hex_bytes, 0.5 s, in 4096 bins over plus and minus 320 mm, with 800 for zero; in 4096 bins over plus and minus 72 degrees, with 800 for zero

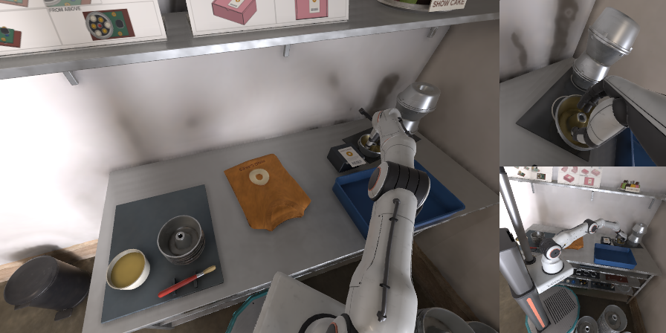R 634 725 760, 1 98 18, 88 -9 46, 48, tips 21 32 177, 33 101 178, 9 102 178, -14 57 91, -31 57 81. Base. Head 26 50. Camera 1646, 0 77 64, 100 0 0

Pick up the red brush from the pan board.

A046C47227B18366A2A717FE8067FC8008008008007F18037FF7FB80A8067FB80D800800800800800
